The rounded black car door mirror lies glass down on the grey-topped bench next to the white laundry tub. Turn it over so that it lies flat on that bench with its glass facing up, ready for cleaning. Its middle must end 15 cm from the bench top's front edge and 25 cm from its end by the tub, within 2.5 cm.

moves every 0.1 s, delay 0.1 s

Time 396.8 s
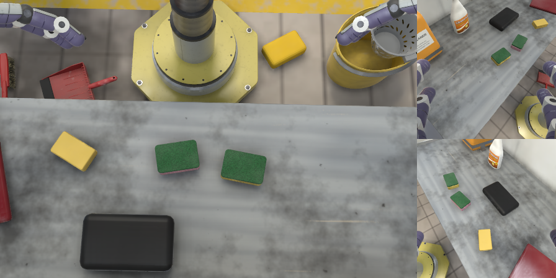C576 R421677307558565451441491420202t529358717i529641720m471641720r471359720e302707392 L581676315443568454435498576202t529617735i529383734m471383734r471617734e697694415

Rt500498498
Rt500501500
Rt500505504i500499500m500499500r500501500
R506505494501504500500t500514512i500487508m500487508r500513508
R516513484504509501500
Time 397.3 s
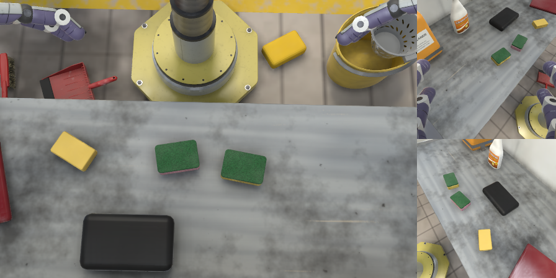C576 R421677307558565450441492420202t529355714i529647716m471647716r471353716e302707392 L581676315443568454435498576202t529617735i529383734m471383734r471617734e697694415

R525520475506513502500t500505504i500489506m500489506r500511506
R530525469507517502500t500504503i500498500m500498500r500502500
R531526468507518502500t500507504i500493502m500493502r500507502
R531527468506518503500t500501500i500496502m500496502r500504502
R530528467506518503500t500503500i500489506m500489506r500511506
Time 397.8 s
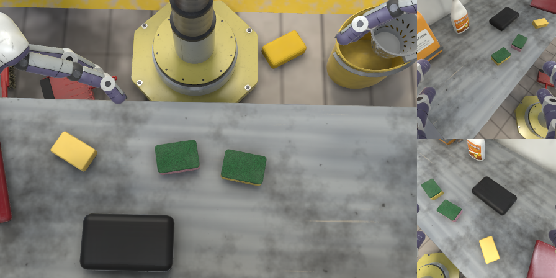C576 R434689292542573446421499439202t529370725i529632723m471632723r471368723e314701380 L581676315444568454435498576202t529617735i529383734m471383734r471617734e697694414

R529529468506518503500t500506501i500484507m500484507r500516507
R529530467506518503500t500508503i500485506m500485506r500515506
R528531467506518503500t500494498i500511495m500511495r500489495
R527532467506519503500
R524533467505519503500i500514494m500514494r500486494e548498476
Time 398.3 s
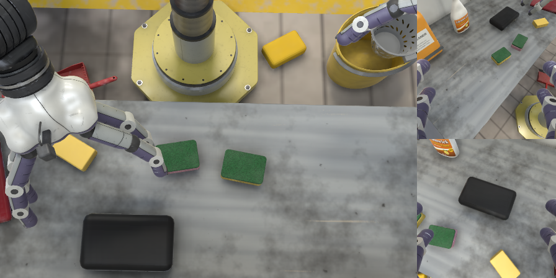C576 R448706274520583447405502468202t529370725i529625727m471625727r471375727e336695364 L581676315444568454435498576202t529617735i529383734m471383734r471617734e697694414

R522535468505518503500
R520538469505518502500
R515539471504515502500
R509536476502510502500
R504526484500506501500
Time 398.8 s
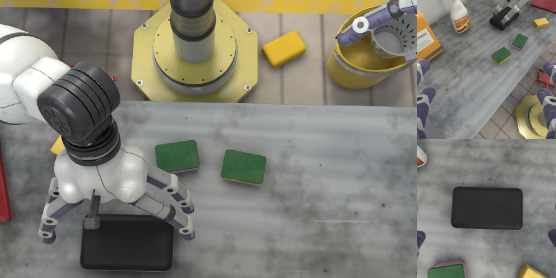C576 R457725258501590456400500499202t529366723i529633723m471633723r471367723e361694352 L581676315444568454435498576202t529617735i529383734m471383734r471617734e697694414

R501512493
R500503499
hold
hold
hold
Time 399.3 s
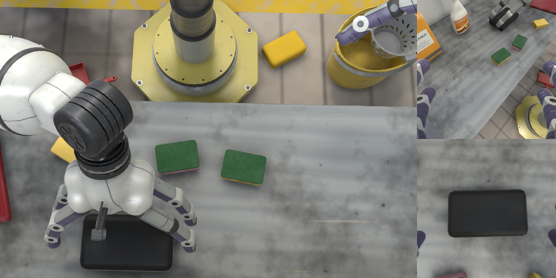C576 R457730255498589455400500503202t529366723i529633723m471633723r471367723e365696351 L581676315443568454435498576202t529617735i529383734m471383734r471617734e697694415

R500511496504499500500t500508506i500494505m500494505r500506505
R499523492508499500500t500503502i500497501m500497501r500503501
R498529489509499500500t500511505i500484507m500484507r500516507
R498524490506500500500t500503502i500496503m500496503r500504503
R499517494503500499500t500501501i500498503m500498503r500502503
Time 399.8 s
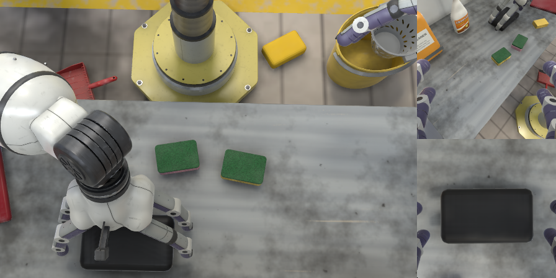C576 R457739252499594465400500502202t529375728i529623728m471623728r471377728e368698350 L581676315443568454435498576202t529617735i529383734m471383734r471617734e697694415

R500511496t500499500i500503500m500503500r500497500
R500506498t500502502i500498502m500498502r500502502
Rt500503503
Rt500508503i500486505m500486505r500514505
Rt500501501i500499501m500499501r500501501
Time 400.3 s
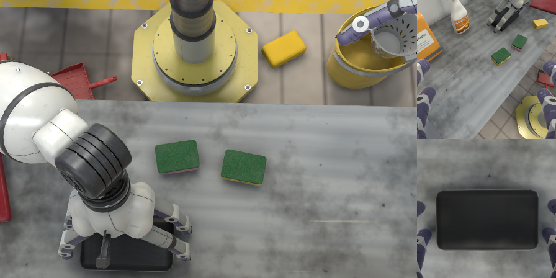C576 R457744251500594466400500502202t529377731i529623731m471623731r471377731e370701350 L581676315443568454435498576202t529617735i529383734m471383734r471617734e697694415

Rt500504501i500491503m500491503r500509503
Rt500505503i500491502m500491502r500509502
Rt500509503i500491502m500491502r500509502
Rt500509501i500499500m500499500r500506500
Rt500509500r500500501
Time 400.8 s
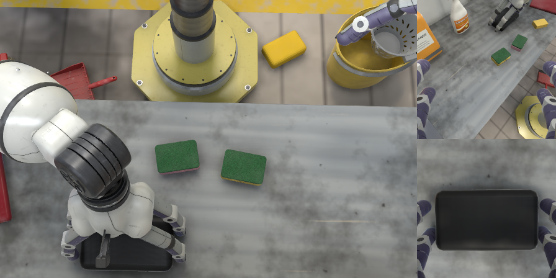C576 R457744251500594466400500502199t529387735i529612734m471612734r471388734e369701350 L581676315443568454435498576202t529617735i529383734m471383734r471617734e697694415

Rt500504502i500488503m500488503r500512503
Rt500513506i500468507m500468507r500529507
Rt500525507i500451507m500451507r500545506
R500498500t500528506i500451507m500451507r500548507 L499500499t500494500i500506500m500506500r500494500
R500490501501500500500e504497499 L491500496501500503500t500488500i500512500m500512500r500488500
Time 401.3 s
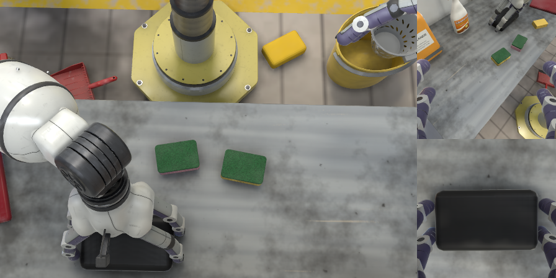C576 R457744251500594465400500502194t529390736i529609735m471609735r471390735e369701350 L581676315443568454435498576202t529616735i529383735m471383735r471617735e697694415

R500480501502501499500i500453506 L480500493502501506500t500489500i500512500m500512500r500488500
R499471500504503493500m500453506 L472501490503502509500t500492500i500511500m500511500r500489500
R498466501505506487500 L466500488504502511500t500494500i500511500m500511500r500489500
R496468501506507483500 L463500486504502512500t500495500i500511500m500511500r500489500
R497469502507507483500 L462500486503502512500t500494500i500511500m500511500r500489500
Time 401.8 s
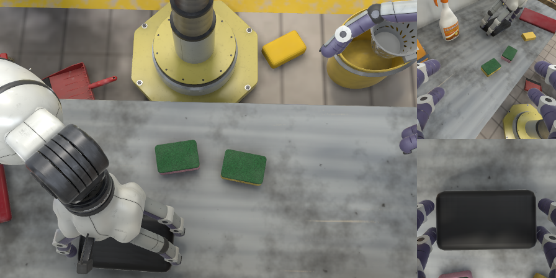C576 R457732252510595471401512508188t529391737i529605736m471609735r471390735e370698350 L568676311434562459438485577171t529600735i529404735m471404735r471596735e696694408

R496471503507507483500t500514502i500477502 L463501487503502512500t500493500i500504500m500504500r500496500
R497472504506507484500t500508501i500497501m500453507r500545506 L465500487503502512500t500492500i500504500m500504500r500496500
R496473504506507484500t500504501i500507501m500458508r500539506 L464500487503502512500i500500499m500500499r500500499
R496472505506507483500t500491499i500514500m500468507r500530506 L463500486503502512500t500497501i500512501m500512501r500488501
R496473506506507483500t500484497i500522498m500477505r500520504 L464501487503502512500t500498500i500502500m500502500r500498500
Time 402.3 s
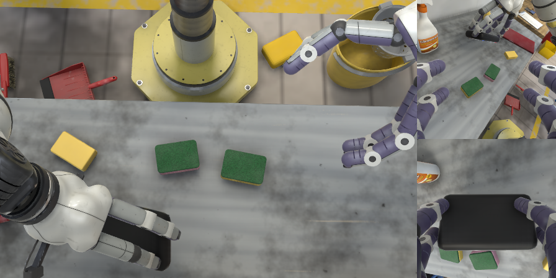C576 R456718254535592480411539524128t530415742i529568742m471611734r471392735e364699351 L547676304421551466445467577152t529590735i529412734m471412734r471588734e694694394

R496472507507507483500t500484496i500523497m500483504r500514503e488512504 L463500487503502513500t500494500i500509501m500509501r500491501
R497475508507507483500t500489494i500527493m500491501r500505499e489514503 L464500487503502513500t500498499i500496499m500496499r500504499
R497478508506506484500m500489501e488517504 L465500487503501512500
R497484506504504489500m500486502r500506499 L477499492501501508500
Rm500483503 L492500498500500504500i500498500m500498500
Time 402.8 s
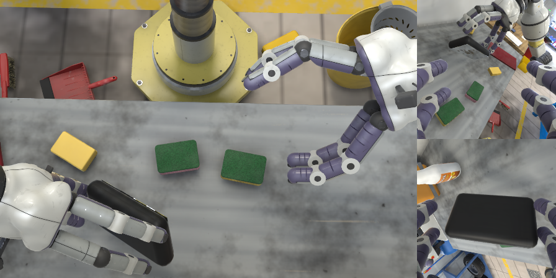C576 R455704258558580484430559541181t530396735i529603735m471610733r471394734e358705353 L527676297411537473456452576146t529587735i529415734m471415734r471585734e690697381

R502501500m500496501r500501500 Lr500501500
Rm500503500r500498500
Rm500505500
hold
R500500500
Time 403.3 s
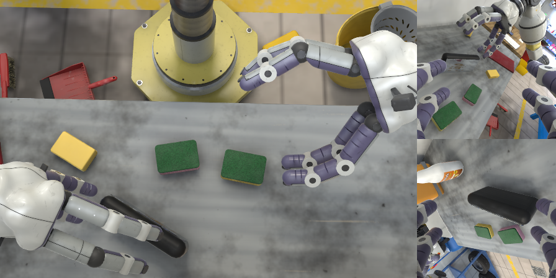C576 R455704258559579485431560541183t530396734i529605734m471604735r471396734e357706354 L527676297411535472457451576148t529587734i529413734m471413734r471587734e690697381

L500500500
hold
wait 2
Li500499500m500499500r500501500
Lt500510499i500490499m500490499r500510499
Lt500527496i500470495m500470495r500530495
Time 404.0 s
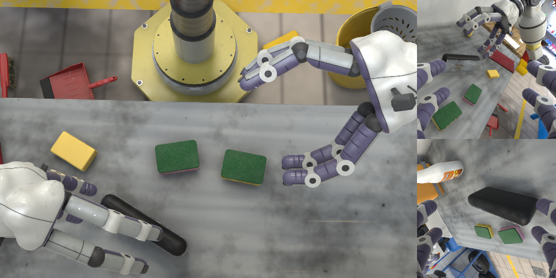C576 R455704258559579485431560541183t530396734i529605734m471604735r471396734e357706354 L527676297411535472457451576149t529587734i529413734m471413734r471587734e690697381

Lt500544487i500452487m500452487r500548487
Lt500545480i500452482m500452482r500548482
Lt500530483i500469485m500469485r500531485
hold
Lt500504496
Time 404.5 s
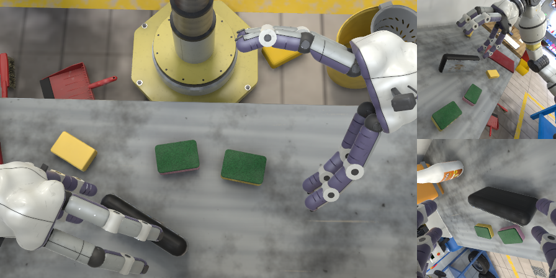C576 R455704258559579485431560541183t530396734i529605734m471604735r471396734e357706354 L527676297411535472457451576202t529645714i529354716m471354716r471646716e690697381

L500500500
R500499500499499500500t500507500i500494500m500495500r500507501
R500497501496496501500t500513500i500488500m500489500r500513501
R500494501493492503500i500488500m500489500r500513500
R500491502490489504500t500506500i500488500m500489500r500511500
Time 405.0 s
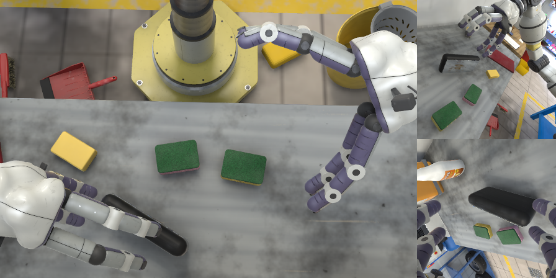C576 R455703258559579484429560536164t530406734i529596734m471596735r471405735e357706354 L527676297411535472457451576202t529647711i529352715m471352715r471647715e690697381

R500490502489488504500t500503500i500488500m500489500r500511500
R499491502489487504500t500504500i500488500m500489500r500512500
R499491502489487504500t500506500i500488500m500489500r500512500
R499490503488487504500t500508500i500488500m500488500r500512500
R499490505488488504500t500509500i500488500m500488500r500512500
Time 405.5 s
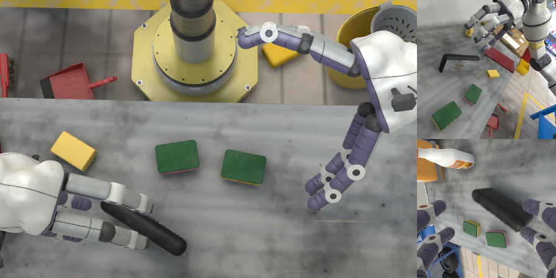C576 R455698259557580481419559505137t530415734i529577734m471579735r471423735e356702354 L527676297411535472457451576202t529647711i529352715m471352715r471647715e690697381

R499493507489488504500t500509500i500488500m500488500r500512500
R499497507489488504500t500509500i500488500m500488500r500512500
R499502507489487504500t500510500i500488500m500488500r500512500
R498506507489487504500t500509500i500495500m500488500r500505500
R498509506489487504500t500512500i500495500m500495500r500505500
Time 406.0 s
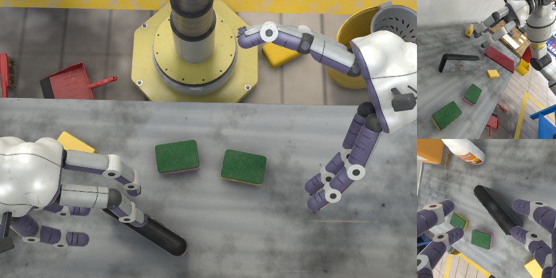C576 R454696263555580477417549472103t530430734i529558734m471560735r471442735e352702355 L527676297411535472457451576202t529647711i529352715m471352715r471647715e690697381

R499509504489487504500t500512500m500496500
R500510504490487504500t499500500i500499500r500501500e496511502
R500510504490487504500t500505499i500488498m500487498r500512498e496511502
R500509503489487504500t500505500i500498500m500499500r500501500e494510503
R499510502489487504500t500505500e494510503
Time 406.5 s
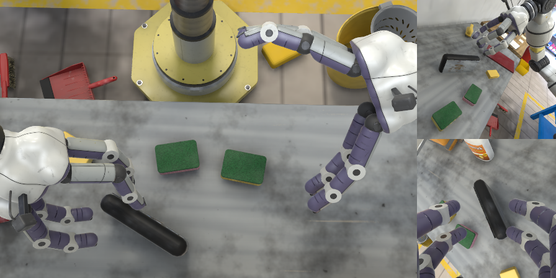C576 R454701265555579473424533444083t529442734i529550733m471549734r471450734e348708357 L527676297411535472457451576202t529647711i529352715m471352715r471647715e690696381

R500510503489487504500t500502501
R501510503489487504500
R501510502489487504500t500501500i500501500
R500511501490488504500
R501511501491490503500
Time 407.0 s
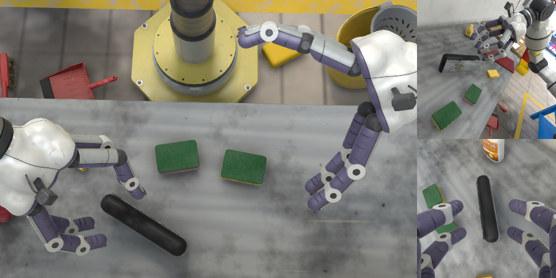C576 R454707266555578469439512421083t529445735i529554734m471554735r471446735e344713359 L527676297411535472457451576202t529647711i529352715m471352715r471647715e690697381

R502509501493492502500
R502506501496495501500
hold
hold
hold
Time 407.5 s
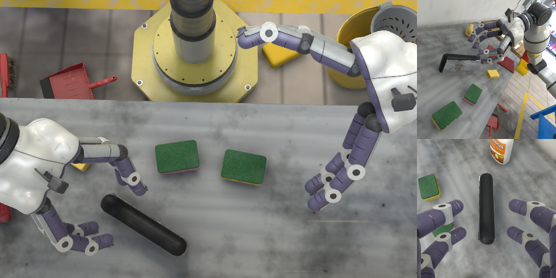C576 R455710266556576468448503415083t529446734i529554734m471554735r471446735e343717361 L527676297411535472457451576202t529647711i529352715m471352715r471647715e690697381

R507511496502500502500t500505500i500495500m500495500r500505500
R514524492503500504500
R521534489504500506500t500505500i500495500m500495500r500505500
R523537489503500507500i500496499m500495499r500504499
R520532491502500506500t500510498i500485497m500485497r500515497e523504491
R515525493t500504499i500495499m500494499r500506499
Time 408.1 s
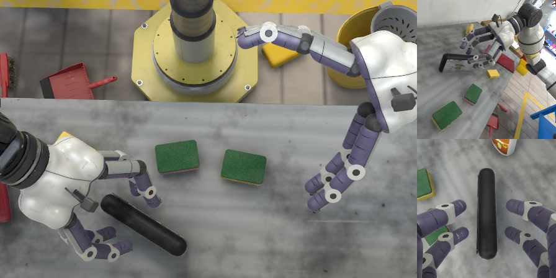C576 R462723262551582473448504415072t529451735i529548734m471548735r471451734e351717357 L527676297411535472457451576202t529647711i529352715m471352715r471647715e690697381

R509517495500501501500t500499500i500503501m500503501r500497501
R505511497t500495501
R503504499t500497501
hold
Rm500501500
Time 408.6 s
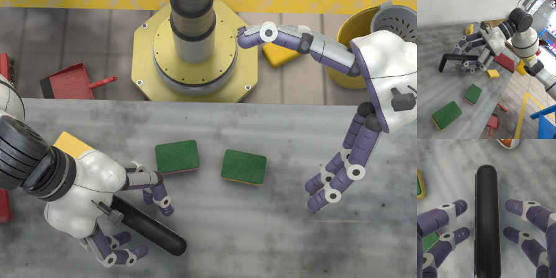C576 R467731260548584474448503415068t529453734i529547734m471546734r471453734e356720355 L527676297411535472457451576202t529647711i529352715m471352715r471647715e690697381

R500500500
Rt500506500i500495500m500494500r500506500
Rt500512500i500489500m500488500r500512500
Rt500512500i500489500m500488500r500512500
Rt500512500i500489500m500488500r500512500
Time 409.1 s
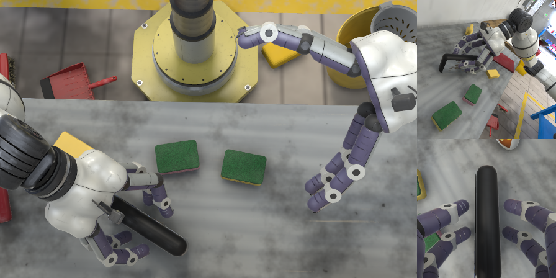C576 R467731260548584473447503415058t529459735i529542734m471541734r471458734e355720356 L527676297411535472457451576202t529647711i529352715m471352715r471647715e690697381

Rt500512500i500489500m500488500r500512500
Rt500505500i500490500m500501500r500505500
Rt500499500i500502500r500501500
Rt500511496i500486495m500483494r500513495
Rt500521492i500471489m500467488r500527489
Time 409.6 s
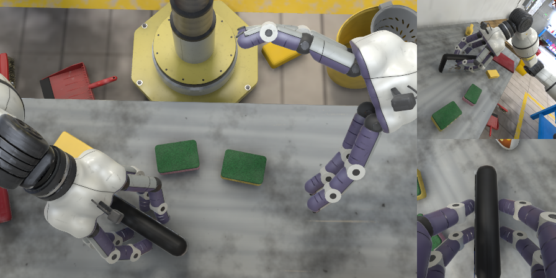C576 R467731260548584473447503415038t529469735i529533735m471535735r471470735e355720356 L527676297411535472457451576202t529647711i529352715m471352715r471647715e690697381

Rt500528488i500460483m500457482r500537483
R500498500m500458483 L500500500t500494506i500507503m500507503r500493503
R500491500501501500500 L498503499499500499500t500488511i500513508m500513508r500487508
R500481501503502499500m500459483r500536484 L496507498498500499500t500488511i500513509m500513509r500487509
R501469501506506497500 L494511497497500499500t500488509i500510507m500510507r500489508
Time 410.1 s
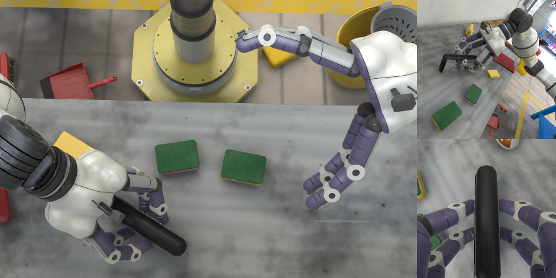C576 R467731259548584474447503415034t529472734i529531734m471532734r471472734e356719355 L527676297411535472457452576202t529641718i529359718m471359718r471641719e690697381

R501462502510509495500 L493514496496500499500t500491507i500507505m500507505
R502460502512511494500 L491517495495500498500t500497502i500507504m500507504r500494504
R504461503512511494500 L490518494495500498500t500498502i500505504m500505504r500496503
R507463506511511494500 L490517494495499498500t500500499i500504502m500504502r500496502
R510465508511512494500e512484496 L490517494495499498500t500490504i500516506m500516506r500484506
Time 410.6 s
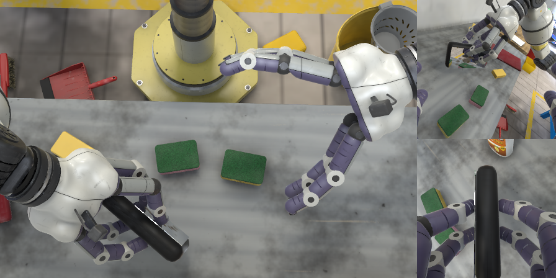C576 R468713261552583481436523427034t529472734i529531734m471532734r471472734e361708352 L522684294412536470456459580202t529629727i529372728m471372727r471628728e689698378

R514469511511512494500e513488496 L488516495494500497500t500497501i500506503m500506503r500494503
R518475515511511494500 L488516494494500497500t500492503i500513505m500513505r500487505
R522481518511511494500 L487515493495499498500t500502500i500493498m500493498r500507498
R525488521511511493500 L486514494495499498500t500505499i500491496m500491496r500509496
R526495521511511493500 L486512494495499498500
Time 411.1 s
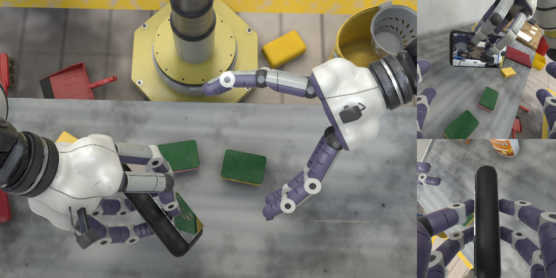C576 R477699268557581487426545450034t529472734i529531734m471532734r471472734e368702350 L516692290413536466455469584202t529621730i529384733m471384733r471616733e687700372

R525500521512510493500 L486510494496500498500r500505498
R522502520511508494500 L489507495497500498500
R519503517509507494500 L492505496497499499500
R511501509505504496500 L496502498
hold
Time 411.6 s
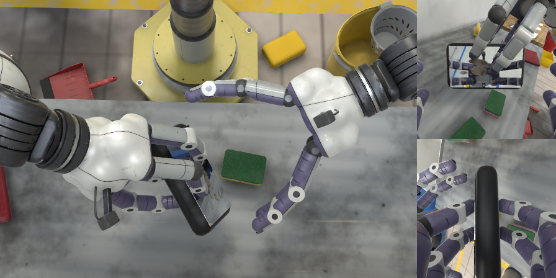C576 R490699278563577491424560475034t529472734i529531734m471532734r471472734e370708350 L510697287414536463454477586202t529627729i529373728m471373728r471627729e684703365

hold
R499499500 L500501500
hold
hold
L486506494t500495503i500504503m500504503r500495503
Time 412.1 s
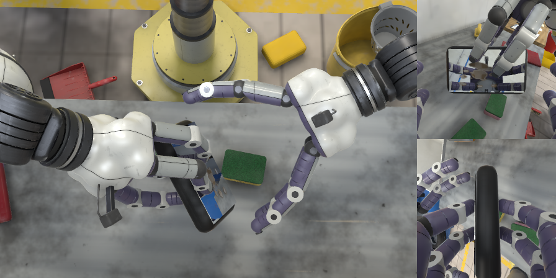C576 R491699279565576491425561476034t529472734i529531734m471532734r471472734e370709350 L509698287415536463453477585202t529627729i529373728m471373728r471627729e683703365

L472512488
L468515486i500504503m500504503
L477510490t500494502i500506502m500506502r500492503e483506475
Re503505500 L488504497t500499501i500501501m500501501r500499501
Lt500497501i500508503m500508503r500492503
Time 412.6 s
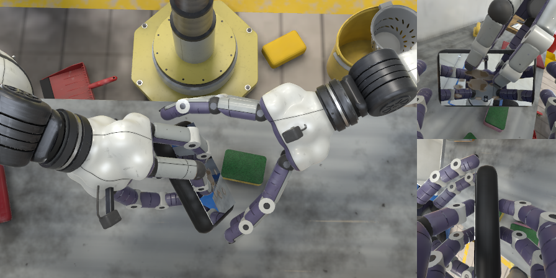C576 R491700279565576492425561476034t529472734i529531734m471532734r471472734e370709350 L498703282414537463454477586202t529621732i529379732m471379732r471621732e676707352

L501501500500500500500t500503498i500498499m500498499r500502499
Lt500496502i500504502m500504502r500496502
R499497501 Lt500489502i500513501m500513501r500487501
Lt500487502i500509502m500509502r500486501
Lt500491500i500506500m500506500r500501500
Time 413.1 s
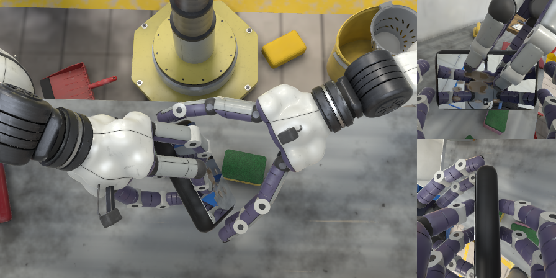C576 R491700279565576491425561476034t529472734i529531734m471532734r471472734e371710350 L497703282414536463453477586202t529615734i529386734m471386734r471613735e675707351

L500499500t500498502i500509503m500510503r500492503
Lt500487506i500528507m500528507r500473507
Ri500461483m500460484r500536485 Lt500474507i500543507m500543507r500455507
Lt500470506i500547506m500547507r500450507
Li500546506
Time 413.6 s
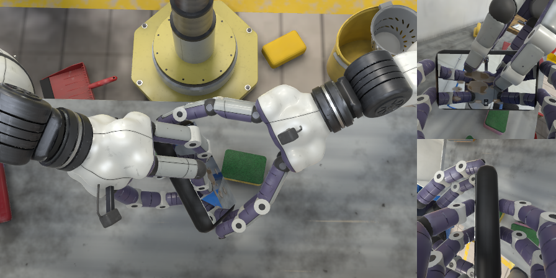C576 R491700279565576491425562476034t529472734i529532734m471532734r471472734e371710350 L497703282414536463453477585194t529611735i529392735m471391735r471611734e675707351

hold
Lr500452507
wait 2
R500500500t500513495i500479493m500479493r500519493
Rt500499500i500499500m500499500r500501500
R499499501t500498500i500502500m500502500r500498500
Rt500496500i500503500m500503500r500496500
Rt500489500i500509500m500509500r500488500
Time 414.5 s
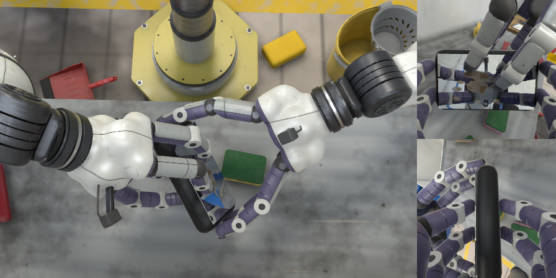C576 R491700279565576492425562476040t529470734i529535735m471535735r471471734e371710350 L497703282415536463453477585193t529610736i529391735m471391735r471610735e675708351

R498497500t500483500i500517499m500517499r500481500
R490487501i500514499m500513499r500485500
R480474503i500506500m500505500
R472463504m500499500
R469459504i500498500 L500498501
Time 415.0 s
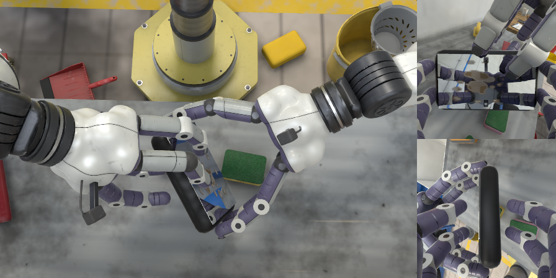C576 R485692280565576491425562476072t529452734i529550734m471550735r471452734e369707350 L497703282415537463453477586193t529610736i529391735m471391735r471610735e675708351

R467457503
R468458504i500499500 L502497501
R471461503 L513491504500499499500
R477469503e486468507 L527484508501498497500
R486482502e486475507 L540483510504496493500
